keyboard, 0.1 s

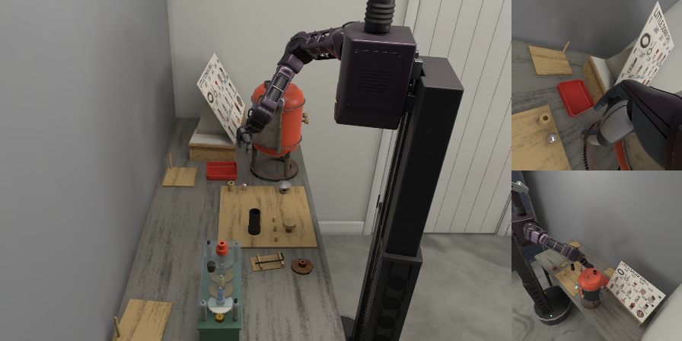R -24 796 1450, 1 100 2, -56 -2 83, 22, tips 13 15 104, 13 63 105, 6 37 63, -8 34 55, -18 32 50. Base. Camera 983, 1 52 85, 100 -3 0

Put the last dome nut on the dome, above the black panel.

> f23 s2 e4
